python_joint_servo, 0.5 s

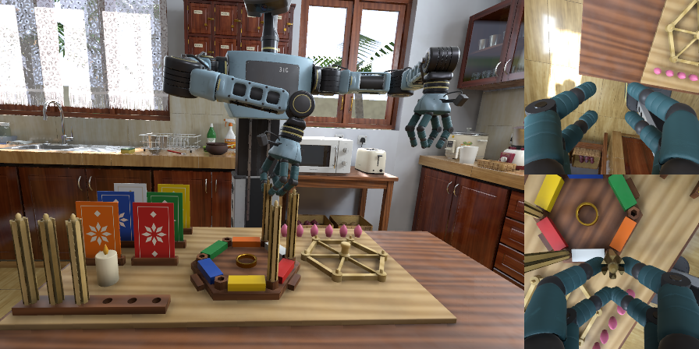R joints 78 19 -98 94 -110 94 58, 441 -71 175, 7 -27 -96, -94 -34 3, 13, tips 19 -14 130, 19 16 130, -19 4 127, -19 -5 127. L joints 86 76 -83 105 -90 94 -61, 443 373 304, 0 0 -100, 0 -100 0, 32, tips 19 24 131, 19 -24 131, -19 -24 131, -19 24 131. Torso joints 820. Base. Camera 1060 -259 347, -95 24 -20, 23 97 4
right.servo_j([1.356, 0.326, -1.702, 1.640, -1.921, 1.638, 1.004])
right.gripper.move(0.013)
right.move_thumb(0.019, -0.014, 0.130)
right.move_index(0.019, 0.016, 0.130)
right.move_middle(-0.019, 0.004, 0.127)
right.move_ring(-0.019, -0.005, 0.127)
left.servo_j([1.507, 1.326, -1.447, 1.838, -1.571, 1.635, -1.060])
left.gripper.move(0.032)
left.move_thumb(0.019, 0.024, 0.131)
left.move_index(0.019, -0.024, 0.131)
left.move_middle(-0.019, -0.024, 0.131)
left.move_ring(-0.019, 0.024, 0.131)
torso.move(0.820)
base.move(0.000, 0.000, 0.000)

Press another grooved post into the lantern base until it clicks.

right.servo_j([1.344, 0.328, -1.709, 1.629, -1.925, 1.620, 0.994])
right.gripper.move(0.000)
right.move_thumb(0.019, -0.005, 0.126)
right.move_index(0.019, 0.004, 0.124)
right.move_middle(-0.019, -0.005, 0.121)
right.move_ring(-0.019, 0.003, 0.122)
left.servo_j([1.509, 1.319, -1.447, 1.829, -1.570, 1.639, -1.061])
left.move_index(0.019, -0.025, 0.131)
left.move_middle(-0.019, -0.025, 0.131)
torso.move(0.819)
